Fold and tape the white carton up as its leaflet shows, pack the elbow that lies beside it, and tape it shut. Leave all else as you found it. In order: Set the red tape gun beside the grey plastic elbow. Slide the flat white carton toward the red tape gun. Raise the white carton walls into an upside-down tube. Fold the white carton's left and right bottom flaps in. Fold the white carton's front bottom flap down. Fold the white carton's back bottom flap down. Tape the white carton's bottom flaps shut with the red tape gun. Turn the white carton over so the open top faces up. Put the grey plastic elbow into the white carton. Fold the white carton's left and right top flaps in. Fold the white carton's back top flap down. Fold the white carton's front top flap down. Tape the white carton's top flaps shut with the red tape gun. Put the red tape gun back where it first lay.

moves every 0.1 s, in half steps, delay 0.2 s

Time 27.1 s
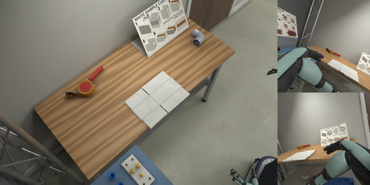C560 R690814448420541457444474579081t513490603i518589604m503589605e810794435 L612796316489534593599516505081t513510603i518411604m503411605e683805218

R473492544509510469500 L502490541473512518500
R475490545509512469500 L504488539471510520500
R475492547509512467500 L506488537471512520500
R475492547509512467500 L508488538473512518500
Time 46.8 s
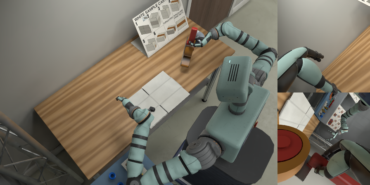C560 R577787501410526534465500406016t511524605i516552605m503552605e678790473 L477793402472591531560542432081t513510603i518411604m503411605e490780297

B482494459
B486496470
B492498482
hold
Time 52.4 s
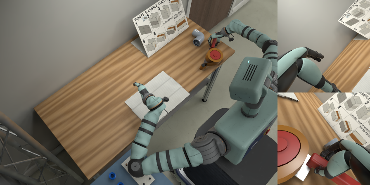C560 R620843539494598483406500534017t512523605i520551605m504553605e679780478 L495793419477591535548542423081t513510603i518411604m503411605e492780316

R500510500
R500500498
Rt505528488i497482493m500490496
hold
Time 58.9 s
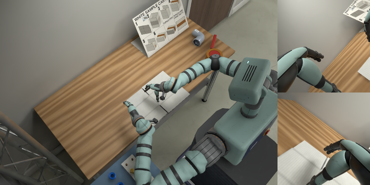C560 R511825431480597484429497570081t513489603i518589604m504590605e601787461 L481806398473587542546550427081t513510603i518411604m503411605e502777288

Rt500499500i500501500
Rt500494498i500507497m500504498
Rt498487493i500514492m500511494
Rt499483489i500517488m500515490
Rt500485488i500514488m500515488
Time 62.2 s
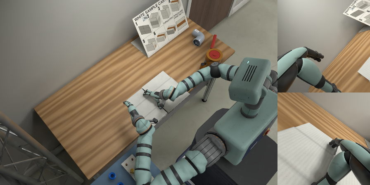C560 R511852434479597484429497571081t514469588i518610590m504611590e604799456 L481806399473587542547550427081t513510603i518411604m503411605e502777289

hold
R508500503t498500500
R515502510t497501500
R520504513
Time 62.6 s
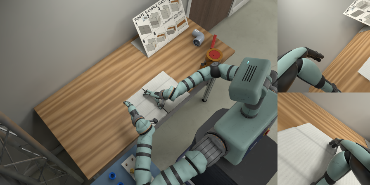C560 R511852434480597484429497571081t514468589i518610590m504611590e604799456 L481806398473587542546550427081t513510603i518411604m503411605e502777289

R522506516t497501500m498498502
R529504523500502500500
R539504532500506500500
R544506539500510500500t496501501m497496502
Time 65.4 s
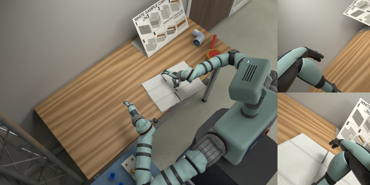C560 R539835460477597489446497584081t512469589i518610590m503610591e631795475 L481806399473587542546550427081t513510603i518411604m503411605e502777288

R504460499e507542426 L504458499e517512505
R504472499e501546417 L502470498e517514507
R502490500500500500500e493554416 L502488500e513522508
R502502500e493542442 Le507520507
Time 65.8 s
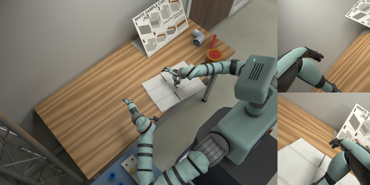C560 R539827460476597489446496584081t512468589i518610590m503610591e633803464 L481798398473587542546550427081t513510603i518411604m503411605e505780289

R502504502e495520477 L500500502
hold
hold
hold
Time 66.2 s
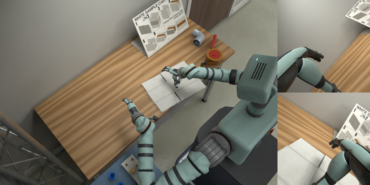C560 R539828460477597488446497584081t512468589i518610590m503610591e632811452 L481798399473587542547550427081t513510603i518411604m503411605e507783290

Rt500501501i500498502
Rt501506506i500492507m500496504
Rt501513511i500484512m500489509
Rt502517512i500483512m500486511
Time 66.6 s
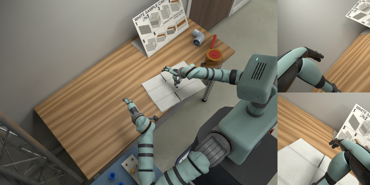C560 R539827460477597489446497584081t513469589i518609591m503610591e632811451 L481798398473587542546550427081t513510603i518411604m503411605e507783289

Rt502515509m500485510
Rt500510504i500492504m500489506
Rt498505502
Ri500498501
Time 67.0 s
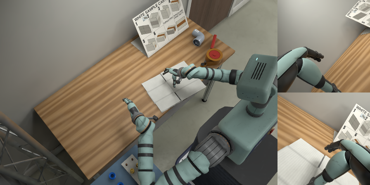C560 R539827460477597489446497584081t515486602i518592603m503594603e632811452 L481798399473587542546550427081t513510603i518411604m503411605e507783290

L506498501
R511496496506490499500 L532514505
R522496489516478499500 L566534508502502502500
R530494488520472499500 L585544511504504503500
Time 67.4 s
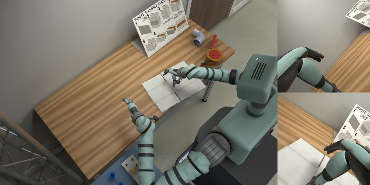C560 R539827460477597489445496583081t512490603i518589604m503590605e632811452 L482799399473587542547550427081t513510603i518411604m503411605e507783290

R530494488520470499500 L589546512504504501500
R528494488520470499500 L585548513502504500500
R528496488520472499500 L580552517502506502500
R528496490519472497500 L580554519
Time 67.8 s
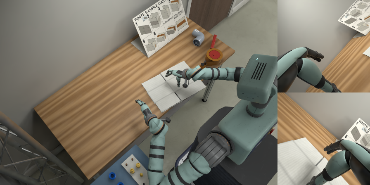C560 R545827458479598500428485568081t512490603i518589604m503590605e640810455 L499809401473585545544552427081t513510603i518411604m503411605e515798292

R528494490519470497500 L582554517502504500500
R528494488520470499500e536476528 L585548511504504501500
R528494488520470499500 L590544508504504501500
R528494488520470499500 L590542506502506500500e564532502
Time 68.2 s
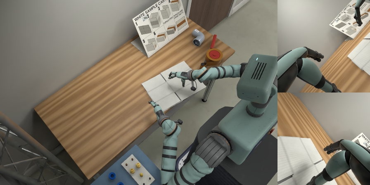C560 R550826456479597510415477547081t512490603i518589604m503590605e648808460 L517822405474584547541554426081t513510603i518411604m503411605e529812295

R528496488518470499500 L588542504502506500500e561526499
R528496488519472497500 L586544505502504502500e564524502
R528496488521472497500 L586546509502504502500
R528496490520470499500 L585546511502504500500
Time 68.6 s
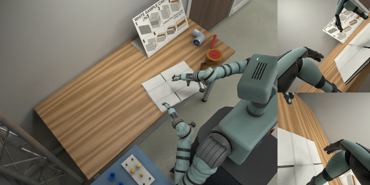C560 R556826454476595521407472523081t512490603i518589604m503590605e656802465 L536831407474583549538556426081t513510603i518411604m503411605e544820296

R528496488520470499500 L581546511502504500500
R528496488521470497500 L554530506502504500500
R528496488521472497500 L522510501
R526496488518472499500
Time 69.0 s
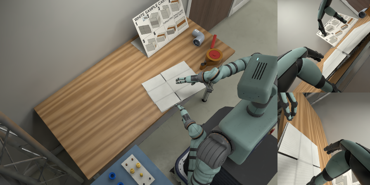C560 R562825452472591530404471497081t512490603i518589604m503590605e664797469 L554842410474582551536557426081t513510603i518411604m503411605e560825297

R526496488518470499500 L498498498
R528496488521470497500
R528496488521470497500
R528496488518472499500
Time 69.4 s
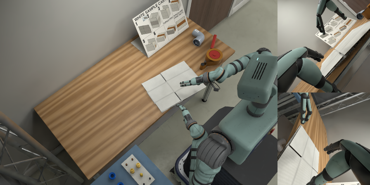C560 R568825450465586537408475471081t512490603i518589604m503590605e670790472 L555843410475582552535557426081t513510603i518411604m503411605e562825297

R528496488520472499500
R528496488521470497500
R528496488521470497500
R526498492520472499500
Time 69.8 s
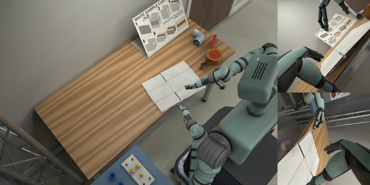C560 R574824448457580542417483448081t512490603i518589604m503590605e676782474 L555842410475582552535557426081t513510603i518411604m503411605e562825297

R523498493520470499500
R526496490519470497500
R528494486519472497500
R522494489512482498500
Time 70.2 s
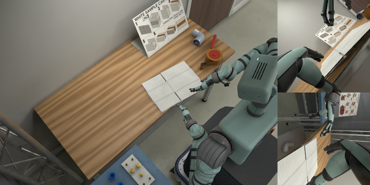C560 R580824446448574543431493428081t512490603i518589604m503590605e680773476 L555842410475582552535557426081t513510603i518411604m503411605e562825297

R509496495
R500498498502498500500
hold
hold
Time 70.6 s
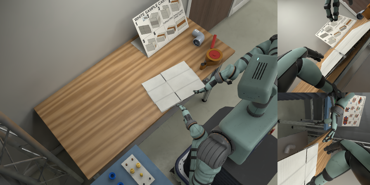C560 R583823445444571543439500421081t512490603i518589604m503590605e682767477 L555842410475582552535557426081t513510603i518411604m503411605e562825297

R500496498
hold
R501496496
R499496496 L499496496
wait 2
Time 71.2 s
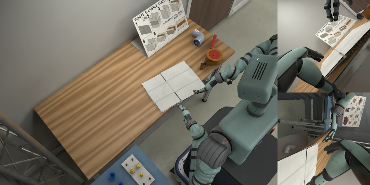C560 R583823444444571543439500421081t512490603i518589604m503590605e682767477 L555842410475582552535557426081t513510603i518411604m503411605e562825297

L500498498
hold
R504512490503500505500 L500500498
R510546475512500514500 L500506500
R518570462519500523500 L498512502
R527564454520502527500 L497514504e491502505
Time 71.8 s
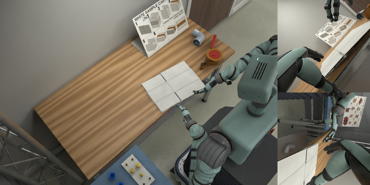C560 R583825444443570543439500421081t512490603i518589604m503590605e682770476 L555843410475582552535557426081t513510603i518411604m503411605e561825297

R527554456522502528500 L497514504
R514554472522502528500e555586395 L498514502
R502558488522500528500 L496514501
R492558497522500530500 L495514503
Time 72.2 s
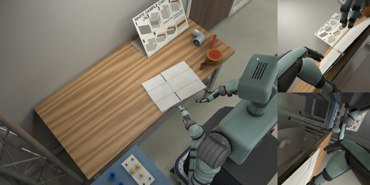C560 R587838436432551552439500421081t512490603i518589604m503590605e694793459 L555846411475582552535557426081t513510603i518411604m503411605e561825298

R489558504522500528500 L497514504
R496566512523500522500 L497514504
R496556516517502519500 L496514501
R478524525508504511500 L495514503
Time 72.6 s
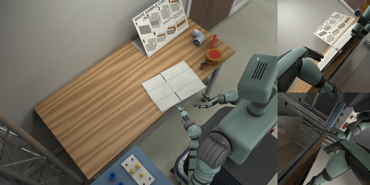C560 R585850435423526558440499420081t512490603i518589604m503590605e701814422 L554850412475582552535557426081t513510603i518411604m503411605e561825299

R462504537 L497514508
R459498542 L494514511
R466496535 L494514513
R483494518 L494512511
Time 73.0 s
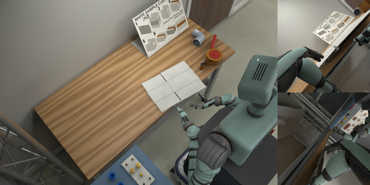C560 R581857441421514560439500421081t512490603i518589604m503590605e691822406 L553853413475582552535557426081t513510603i518411604m503411605e561826300

L493510509
L495504507
L497498506
L497498506
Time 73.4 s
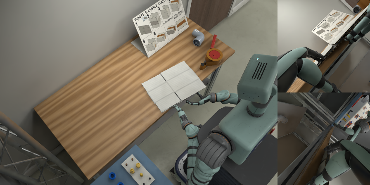C560 R576857446422515561439500421081t512490603i518589604m503590605e687824411 L551857416475582552535557426081t513510603i518411604m503411605e561827303

L497498504
L498500500
L500502498
L500504498
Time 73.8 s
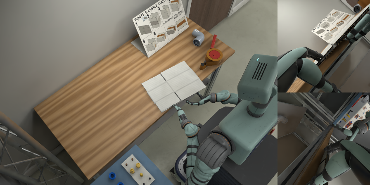C560 R576857445422515561439500421081t512490603i518589604m503590605e687824411 L551857417475582552535557426081t513510603i518411604m503411605e560827304

hold
hold
hold
hold
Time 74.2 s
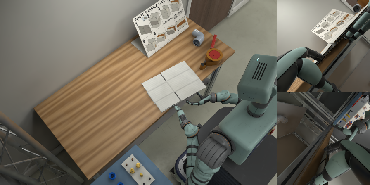C560 R576857446422515561439500421081t512490603i518589604m503590605e687824411 L550858417475582552535557426081t513510603i518411604m503410605e560827304

R500498500
hold
R500498500
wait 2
R500486500502500498500 L500500500
R500474498505500497500 L500502500
R500472498505498497500
R500472500504498499500
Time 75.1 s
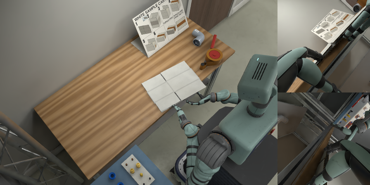C560 R576856446422515561439501421081t513490603i518589604m503590605e688823412 L550858417475582552535557426081t513510603i518411604m503410605e560827304

R500470500505500497500 Lm500502501
R500470498505500497500t499499500 L500500500
R500470498505498497500
R500472500505500497500 Lm500504501
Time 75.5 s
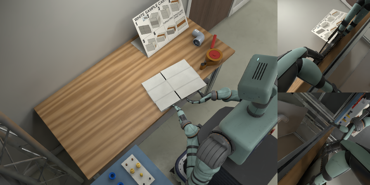C560 R576850446422514561439505421081t514490604i518589604m503590605e691821419 L551858417475582552535558426081t513510603i518411604m503408605e561827304

R495482503502512498500t497500500 Lm500505501
R489492506502524500500 Lm501507502
R489496506502530500500t496499499
R491498507500532498500t495499499e478506513 Lm501508502
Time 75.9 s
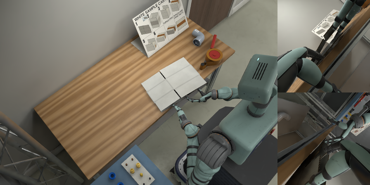C560 R576846446426514566435508425081t515490603i518589604m503590605e693816431 L551858417475581552535558427081t513510603i518411604m503406604e561827304

R489498506500530498500e475516492 Lm501509502
R489498506500530498500t495498499e474524472 Lm501510502
R489498506500532498500e474528461
R489498504502528498500 Lm500511502
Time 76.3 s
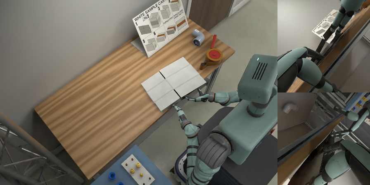C560 R574846449443514581419508442081t514490603i518589604m503590605e688817433 L550858417475581552535558427081t513510603i518411604m503407605e561827304

R494500501505516491500 Lm500512502
R500502500509504483500
R502502498509498479500t496502500 Lm501512502
R500502498509498479500 Lm501512502
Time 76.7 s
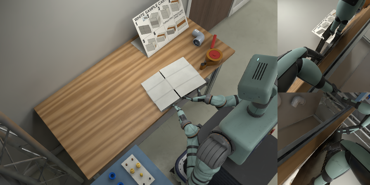C560 R573846450458514589411513456081t513488602i518589604m503590605e683822427 L550858417475581552535558427081t513510603i518411604m503408605e561827304

R498496498512498476500
R495490495514498474500t496501500
R493488495514500472500i502500500
R493486495514500472500
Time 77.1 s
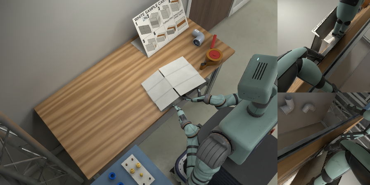C560 R573846450458513590416531456081t513489603i516589604m503590605e681821431 L550858417475581552535558427081t513510603i518411604m504411606e561827304

R493486495516500472500t495502500i503501500
R494488497516500474500
R496490497509500483500t495502499i503502499 Lm500508500
Rt495501499
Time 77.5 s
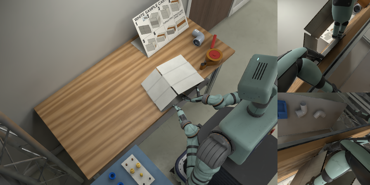C560 R571844449461511591424552461081t514490603i516588605m503590605e676822434 L550858417475581552535558427081t513510603i518411604m504412606e561827304

Rt494501499i504502499
Rt495501499 Lm500507501
Rt496501499i503503499
Ri503504499
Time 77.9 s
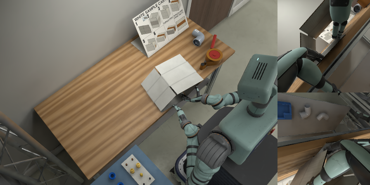C560 R571843449461511591427556462081t512492603i517587605m503590605e674823434 L550858417475582552535558427081t513510603i518411604m504412605e561827304

Rt496502500
Rt497502500 Lm500506501
Rt498502500i503503499
hold
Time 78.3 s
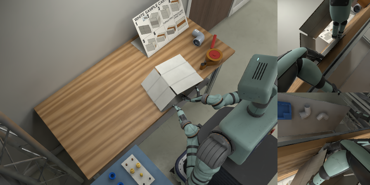C560 R571843449461511591427556462081t513493603i518589604m503590605e674823434 L550858417475582552535558426081t513511603i518411604m504411605e561827304

Rt498500499i503503499 Lm500506501
Rt496500499 L500498502500500500500
L499494504504500503500e493500503
Rt499500500 L499492506506500503500m500504501e493500503
L497490508506502503500e499502504
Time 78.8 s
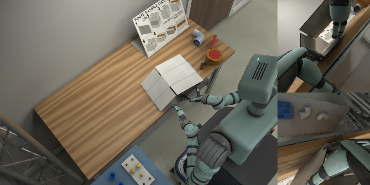C560 R571843449461511591427556462081t514494603i518589604m503590605e674823434 L550858417475581552535558427081t513511603i518411604m503412605e561827304

Rt497501500 L489494521510508504500m500496500e484502514
L480500537514516504500m500495499
Rt495501500 L475504545516522504500m500495499
L473504544514524504500
